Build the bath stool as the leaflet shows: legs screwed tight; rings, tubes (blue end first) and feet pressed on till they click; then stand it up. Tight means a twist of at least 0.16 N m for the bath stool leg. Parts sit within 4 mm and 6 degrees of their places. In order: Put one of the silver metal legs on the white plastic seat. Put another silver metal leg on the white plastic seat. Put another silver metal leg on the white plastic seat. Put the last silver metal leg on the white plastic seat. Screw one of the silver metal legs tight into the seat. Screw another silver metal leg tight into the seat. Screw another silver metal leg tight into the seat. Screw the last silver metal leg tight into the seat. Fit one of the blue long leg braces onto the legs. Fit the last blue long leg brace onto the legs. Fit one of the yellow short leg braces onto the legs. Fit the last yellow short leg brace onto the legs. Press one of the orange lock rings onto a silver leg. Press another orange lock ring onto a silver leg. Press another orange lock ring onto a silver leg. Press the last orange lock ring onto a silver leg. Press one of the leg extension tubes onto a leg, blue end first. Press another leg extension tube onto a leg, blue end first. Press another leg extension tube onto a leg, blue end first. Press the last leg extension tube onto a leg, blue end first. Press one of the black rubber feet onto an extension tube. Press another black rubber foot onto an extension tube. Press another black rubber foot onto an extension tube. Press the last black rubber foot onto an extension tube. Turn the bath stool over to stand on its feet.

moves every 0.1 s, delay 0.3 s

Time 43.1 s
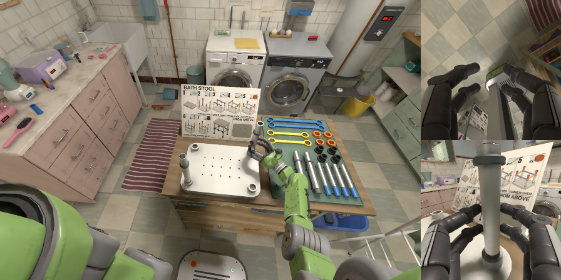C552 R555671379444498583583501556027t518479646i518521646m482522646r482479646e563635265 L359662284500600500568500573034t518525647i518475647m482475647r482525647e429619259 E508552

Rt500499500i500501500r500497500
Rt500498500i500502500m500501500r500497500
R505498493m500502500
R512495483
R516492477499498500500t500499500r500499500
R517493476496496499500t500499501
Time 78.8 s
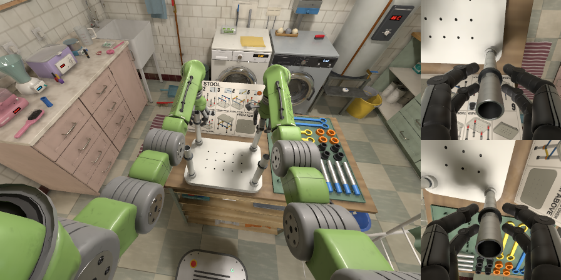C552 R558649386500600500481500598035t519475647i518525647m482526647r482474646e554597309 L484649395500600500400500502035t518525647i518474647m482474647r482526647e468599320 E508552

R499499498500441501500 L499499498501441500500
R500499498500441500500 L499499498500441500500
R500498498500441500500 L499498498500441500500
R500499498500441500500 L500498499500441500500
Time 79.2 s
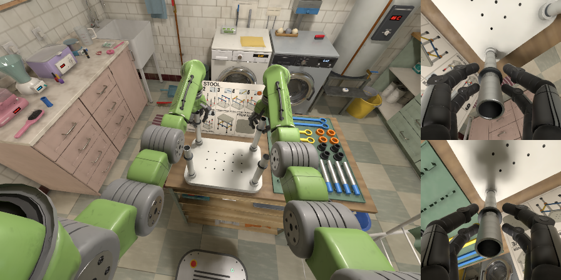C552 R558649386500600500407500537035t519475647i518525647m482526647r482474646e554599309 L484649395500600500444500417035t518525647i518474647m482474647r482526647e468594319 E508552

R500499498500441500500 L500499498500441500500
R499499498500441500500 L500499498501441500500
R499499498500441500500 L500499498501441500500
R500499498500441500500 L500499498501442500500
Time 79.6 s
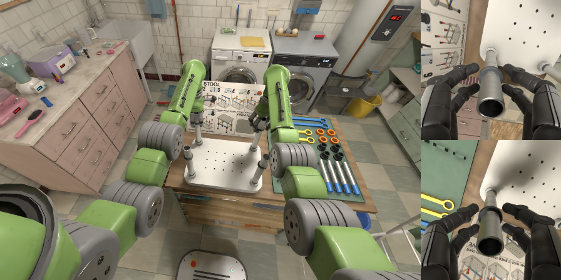C552 R559649386500600500408500460035t519475647i518525647m482526647r482474646e554601309 L484649395500600499519499402035t518525647i518474647m482474647r482526647e468590320 E508552

R500498498500441500500 L499499498500442500500
R500499498500454500500t500506500i500495500m500495500r500504500 L500499498500454500500t500495500i500506500m500505500r500494500
R500499498500478500500 L500499498500478500500
Rt500506500i500495500m500495500r500504500 L500499498t500495500m500505500r500494500
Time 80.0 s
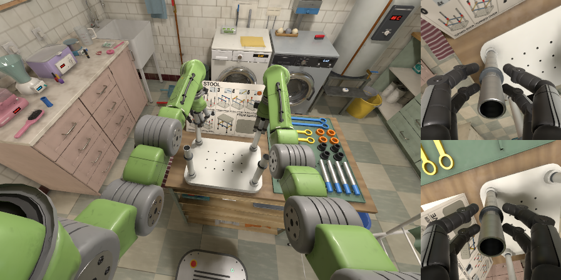C552 R558649386500600500473500404035t519475647i518525647m482526647r482474646e554602310 L484649395500600500588500453035t518525647i518474647m482474647r482526647e468584319 E508552

Rt500506500i500495500m500495500r500504500 Lt500495500i500506500m500505500r500494500
Rt500506500i500495500m500495500r500504500 Lt500495500i500506500m500505500r500494500
Rt500506500i500499500m500495500r500504501 Lt500499500i500506500m500505500r500499500
Rt500500499m500500499r500504501 Li500501499m500506500r500500499
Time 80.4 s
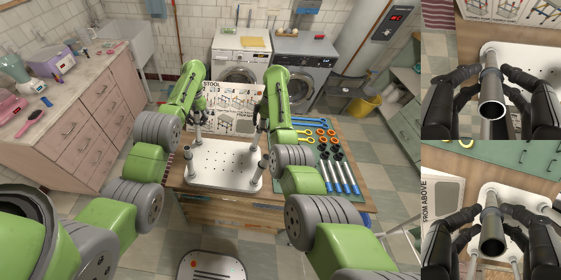C552 R558649386500600500515500401025t519480647i518521647m482521647r482478646e554603310 L484649395500600500600500493025t518521647i518480647m482479647r482520647e468582319 E508552

R499499498i500501499m500500499r500505500 Lt500495498i500506497m500505498r500493497
Rr500506499 Lt500491497i500510496m500508497r500487496
Rt500502499i500497499m500498499r500502499 Li500509497m500507497
Rt500506499i500492498m500493498r500506498 Lt500494498i500507498m500505498r500491497
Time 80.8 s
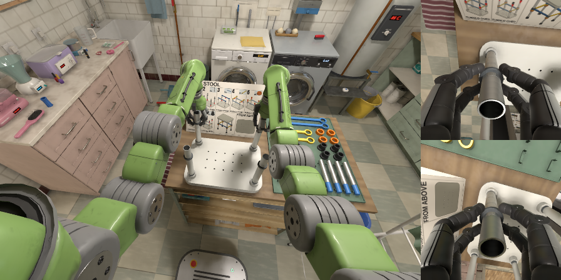C552 R559649386500600500515500401020t519484648i518520647m482519647r482482647e554603310 L484649395500600500600500493021t518520647i518483648m482483647r482519648e467582319 E508552

Ri500491498m500492498 Lm500506498
R499498498500513500500r500507497 L499499498501513500500
R499498498501537500500t500505498 L499499498501537500500
R499499498501554500500m500493498 L499499498500553500500
R499499498500558500500t499506498i500492498r500507498 L499499498500558500500i500509497m500507497r500491497
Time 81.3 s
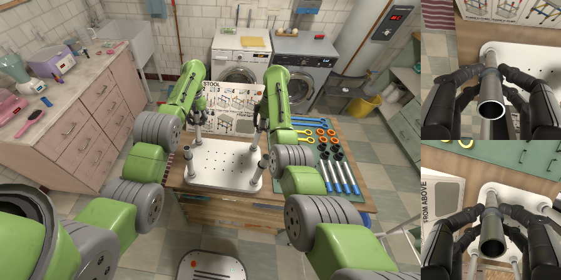C552 R558649386500600500515500401019t519484647i518519646m482519646r482484647e554603310 L484649395500600500600500493018t518518647i518483647m482483647r482517647e467582319 E508552

R499499498500559500500i500491497m500492497r500508497 L499499498500559500500t500494498i500510497m500508497r500490497
R499499498500560500500t499507497i500490497m500491497r500509497 L499499498500560500500t500493498m500509497r500489497
R498499498500559500500 L499499498500559500500i500511496r500489496
R498499498501559500500t500507497i500491497 L499499498500559500500
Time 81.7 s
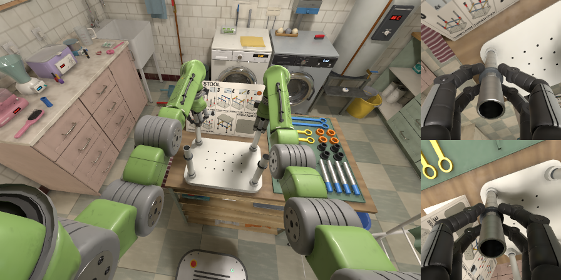C552 R558649386500600500448500415018t519484647i518518646m482518646r482484646e554601309 L484649395500600500572500431018t519517647i518483647m482483647r482517647e467586319 E508552

R498498498501559500500 L499499498500559500500m500509496
R498498498500559500500 L499499498500559500500m500510496
R498499499500559500500 L499499498499559500500
R498499499500559500500 L499499498500560500500
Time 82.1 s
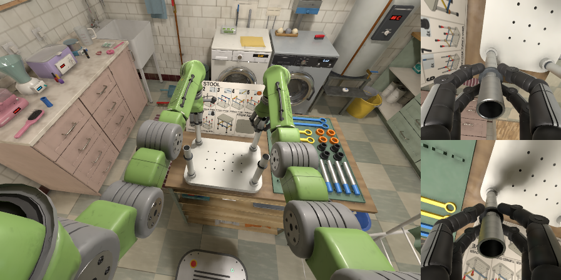C552 R558649386500600500400500499017t519484646i518518646m482517646r482484646e554598308 L484650395500600500480500402018t519517647i518483647m482483646r482516647e467591319 E508552

R499498498500559500500 L499499498500559500500
R499498498501560500500 L499499498500559500500
R499499499501560499500 L499499498500559500500
R499498498500559500500 L499499497500559500500
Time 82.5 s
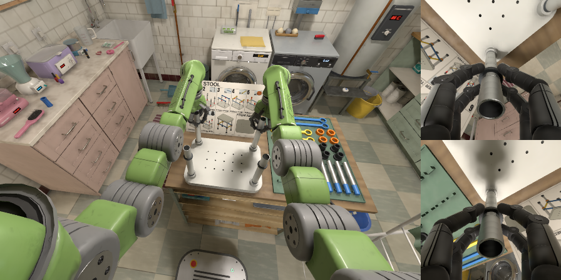C552 R558649386500600499428501569017t519484646i518517646m482517646r482484647e554594308 L484650395500600500416500445017t519517647i518483647m482484646r482516647e467593319 E508552

R499498498500559500500 L499499498500559500500
R499499499501559500500 L499499498500559500500
R499499498501559499500 L499499498501560500500
R499498498500559500500 L499499498501559500500
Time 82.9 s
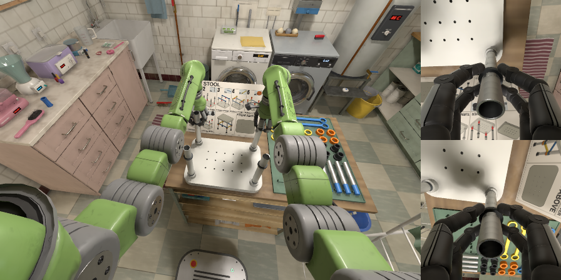C552 R558649385500600499510501600017t519484646i518517646m482517646r482484647e554590308 L484650395500600499405500530017t519516647i518483647m482484646r482516647e467596320 E508552

R499499499500559500500 L499499498500559500500
R499499499500559499500e500490504 L499499498500560500500e501518506
R499498498501546499500 L499499498500546500500
R499499498501522500500e500533501 L499499498501525500500e501504503
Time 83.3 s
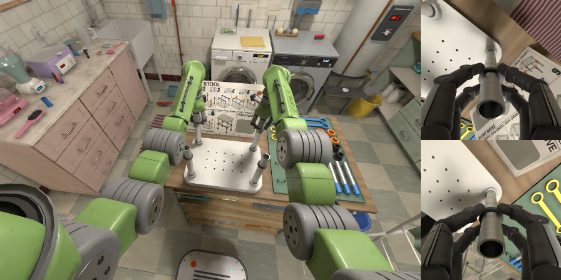C552 R558649386500600500583501555017t519484646i518517646m482517646r482484647e554584308 L484650396500600500464500593017t519517647i518483647m482484646r482516647e468599320 E508552

R500499498500506500500
hold
Li501510497m501508498r501492498
Lt499496498i501508497m501506498r501493498
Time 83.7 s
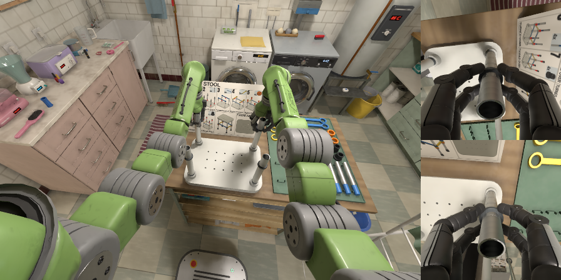C552 R558650386500600500600500494017t519485646i518518646m482517646r482484647e554587308 L484650395500600500528500596017t519516647i518483647m482484646r482516646e468604321 E508552

Lt499495498i501509497m501507498r501492498
Li501509497m501507498r501493498
Li501508498m501507498r501493498
Li501508497m501507497r501493497
Li501508497m501507497r501493497
Li501509497m501507497r501493497
Li501508497m501507498r501493498
Rt499505498i500494498m500494498r500508497 Lt500496499i501506498m501505499r501495499
Rt500502499i500498499m500498499r500503499 Lt500499500i500502500m500502500r500498500
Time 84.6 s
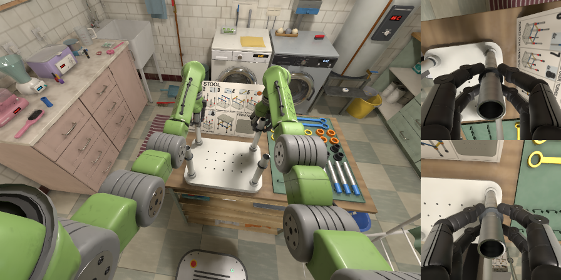C552 R558650386500600500600500494018t519484646i518518646m482518646r482484647e554590308 L484650396500600500528500596019t519517647i518482647m482483647r482517647e468604321 E508552

Rt500499500i500501500m500501500r500499500 Lt500501500i500499500m500499500r500501500
Rt500499500i500501500m500501500r500499500 Lt500501500i500499500
Rt500498500i500502500m500502500r500498500 Lt500502500i500498500m500498500r500502500
Rt500498500i500502500m500503500r500498500 Lt500503500i500498500m500498500r500503500
Rt500494500i500506500m500506500r500493500 Lt500506500i500494500m500494500r500506500
Rt499492500i500507500m500507500r500491500 Lt500506500i500493500m500492500r500507500
Ri500504500m500504500r500493500 Li500495500m500494500r500505500
Rt500497500r500497500 Lm500497500
R500499497500496500500 L500498497500496500500
R500499497500475500500r500501500 L500499498500475500500m500501500
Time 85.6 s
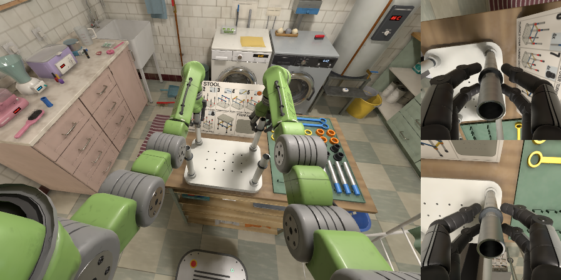C552 R559650386500600500600500494030t519477647i518524646m482524646r482477647e554590308 L484650396500600500528500596031t519524647i518477647m482477647r482523647e468604321 E508552

R500499498500453501500 L500499498500453500500
R500500499500443501500 L500499498500443500500
R500499499500441500500 L500499498500441500500
R500499498500441500500 L500499498500441500500
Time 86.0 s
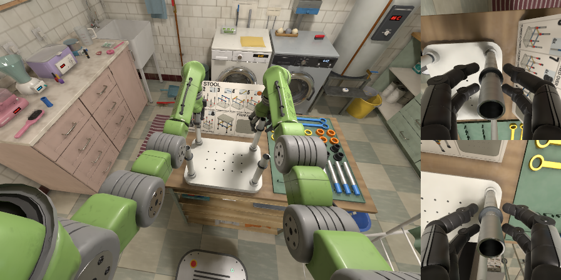C552 R559650385500600500600500510035t519474647i518525646m482525646r482474647e554591308 L484650396500600500512500599035t519525647i518475647m482474647r482526647e468604321 E508552

R499499497500441500500 L499499498500441500500
R500499497500441501500 L500498498500441500500
R500499498500441501500 L500498497500441500500
R500499499500441500500 L500499497500441500500
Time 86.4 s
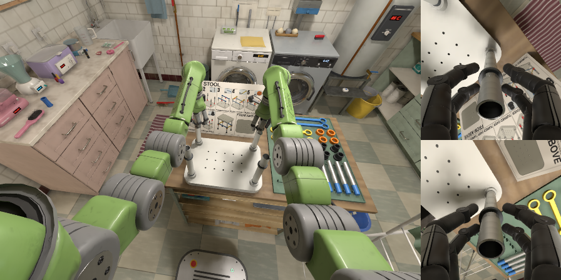C552 R559650386500600500556500583035t519474647i518525646m482525646r482475647e554594308 L484650395500600500432500573035t519525647i518475647m482475647r482526647e468602321 E508552

R500499498500441500500 L499499498500441500500
R499499498500441500500 L499499499501441500500
R500500498500441500500 L500499498501441500500
R500499498500441500500 L500499498500441499500
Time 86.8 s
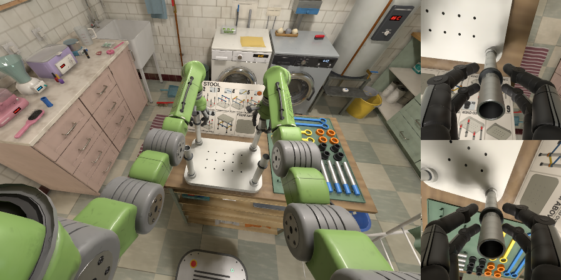C552 R559650386500600500470500596035t519474647i518525646m482525646r482475647e554597308 L484650395500600500400500492035t519525647i518475647m482475647r482526647e468599320 E508552

R500498498500441500500 L500499498500441499500
R499499498500441500500 L500499498500441500500
R499500498500441500500 L500499498500441500500
R500499498500441500500 L499498498500441500500
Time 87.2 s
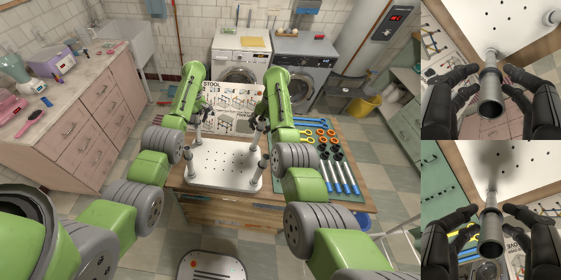C552 R559650385500600500407500537035t519474647i518525646m482525646r482475647e554599309 L484650395500600500444500417035t519525647i518475647m482475647r482526647e468595320 E508552

R500499498500441500500 L499499498500441500500
R500499498500441500500 L500499498501441500500
R500499497500441500500 L500499498501441500500
R500499497500441500500 L500499498500441500500
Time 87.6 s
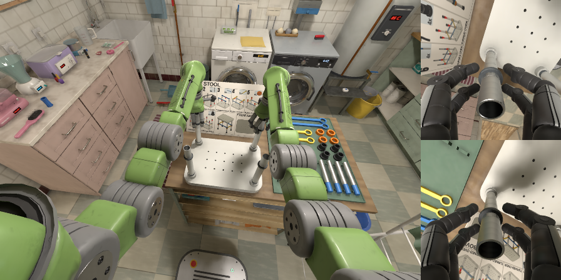C552 R559650386500600500419500441035t519474647i518525646m482525646r482475647e554602309 L484650395500600500540499408035t519526647i518475647m482475647r482526647e467589319 E508552

R500499498500445500500t500503500i500498500m500498500r500503500 L500499498500445500500t500496500i500504500m500503500r500496500
R500499498500466500500t500505500i500496500m500496500r500506500 L499499498500466500500t500494500i500506500m500505500r500494500
R500498498500488500500i500496500 L500499498500489500500m500505500
R499499498t500505500i500496500m500496500r500506500 Lt500494500i500506500m500505500r500494500
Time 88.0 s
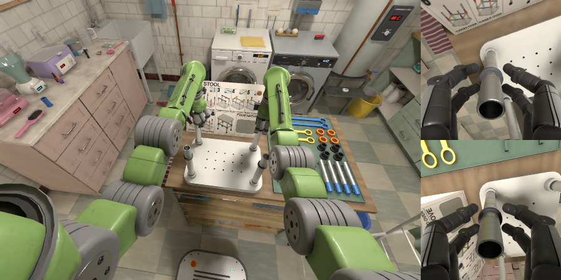C552 R559650385500600500484500401035t519474647i518525646m482525646r482475647e554603309 L484650395500600500593500464035t519526647i518475647m482475647r482526647e467584319 E508552

Rt500505500i500496500m500496500r500506499 Lt500494500i500506500m500505500r500494500
Rt500505500i500496500m500496500r500506499 Lt500494500i500506500m500505500r500494500
Rt499500500i500496500m500496500r500501499 L499499498500500500500t500498499i500503499m500502499r500497499
Ri500501500m500496500 Lt500495497i500508496m500508497r500492496
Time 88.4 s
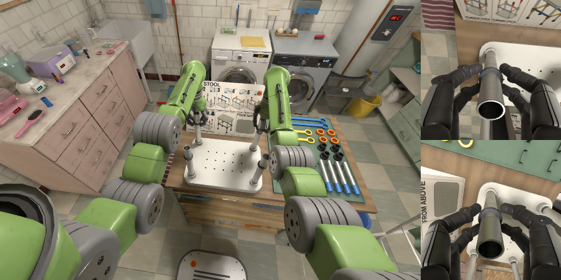C552 R559650385500600500515500401025t519480647i518521646m482521646r482480647e554603309 L484650395500600500600500493022t519519647i518481647m482480647r482519647e468582319 E508552

Rt500503499i500498499m500499499r500503499 Lt500493497i500512495m500511496r500488495e500530501
Rt500507498i500494498m500495498r500509497 Li500511496
R500499498500504500500i500493498 L500498498500504500500t499494498i500508497m500507497r500491497
R500499497500525500500i500493498 L500498498500525500500t499496498i500506498m500505498r500492497
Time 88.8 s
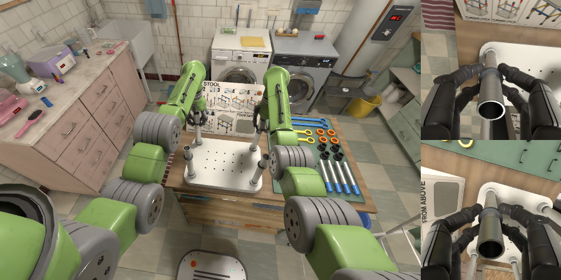C552 R559650385500600500515500401023t518481647i518519646m482518646r482481647e554603309 L484650395500600500600500493018t519517646i518483646m482482646r482518647e467582319 E508552

R500498497500547500500t500506498i500493498m500494498 L500498497501547500500
R500498497500557500500i500493498m500493498r500508498 L499498497501557500500i500507498m500507498r500491497
R500499497501559499500t500507498i500492498m500492498r500509498 L499498498500559500500t500495498i500508497m500508497
R500499497500560499500i500491497m500491497r500510497 L499499498500559500500t500494498i500509497m500509497r500489497
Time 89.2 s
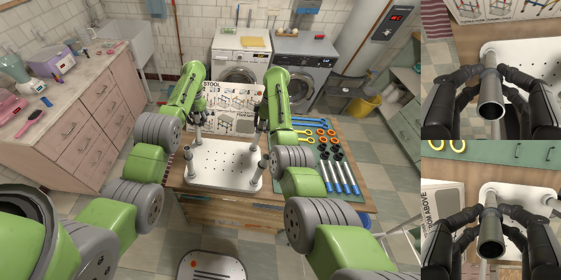C552 R559650385500600500489500401019t519482647i518518646m482518646r482483646e554603309 L484650395500600500595500468017t519516646i518483646m482482646r482518647e468583319 E508552

R500499497500559500500 L499499498500559500500i500510497r500489496
R500499497500559500500 L499498498500559500500
R500499497500560500500 L500498498500559500500t499494498
R500499497500559500500 L499498498500559500500
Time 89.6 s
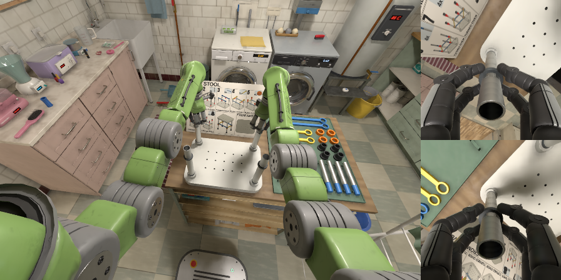C552 R559650385500600500416500446018t519483647i518517646m482518646r482483647e554601308 L484650395500600500535500406017t519516646i518483646m482483646r482518647e467588319 E508552

R500499497500559500500 L499498497500560500500
R500499497500559500500 L499499498500559500500
R500499497500559499500 L499499498500559500500
R500499498500560499500 L499498498500559500500
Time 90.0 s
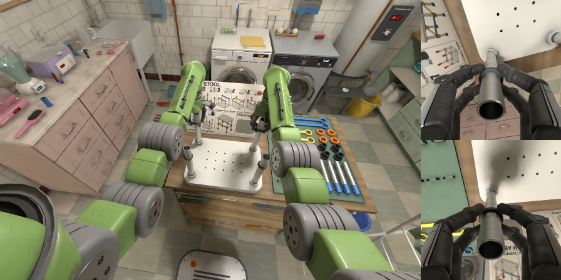C552 R559650385500600500405500531017t519484646i518517646m482518646r482483646e554597308 L484650395500600500449500414017t519516646i518483647m482483646r482517646e467591319 E508552

R499499498501560500500 L499499498500560500500
R500499498501559500500 L500499498500559500500
R500499498500559500500 L500498498500559500500
R500499498500559500500 L500499498500559500500
